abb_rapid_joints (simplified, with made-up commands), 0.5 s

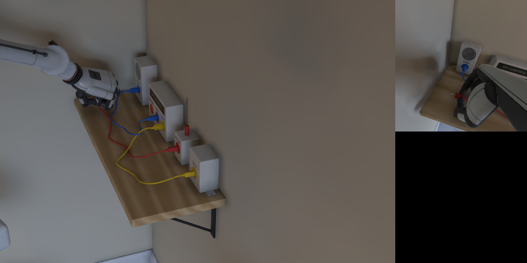R joints -5 -5 123 -12 22 35, 621 80 18, 18 33 -93, 91 -40 3, 0, tips 25 50 154, 26 79 157, 10 64 90, -14 61 81, -31 59 73. Torso joints 308. Base. Camera -364 -1525 1050, 56 64 -52, 76 -65 1
MoveAbsJ [-4.6,-5.5,123.1,-11.6,21.8,35.1], v10, fine, tool0;
g_MoveTo 0.2;
Set_thumb [24.5,49.9,154.3];
Set_index [25.9,78.9,156.6];
Set_middle [9.5,63.9,90.0];
Set_ring [-14.2,61.0,80.6];
Set_little [-31.1,58.9,73.1];
Set_torso [308.1];
Set_base [0.0,0.0,0.0];

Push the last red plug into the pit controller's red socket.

MoveAbsJ [-5.9,-6.9,121.1,-41.2,30.7,69.2], v300, fine, tool0;
g_MoveTo 0.5;
Set_thumb [25.5,62.4,148.8];
Set_index [28.1,66.2,150.3];
Set_middle [9.5,63.8,90.0];
Set_ring [-14.3,61.3,79.8];
Set_little [-30.9,58.9,72.5];
Set_base [0.1,-0.1,0.0];
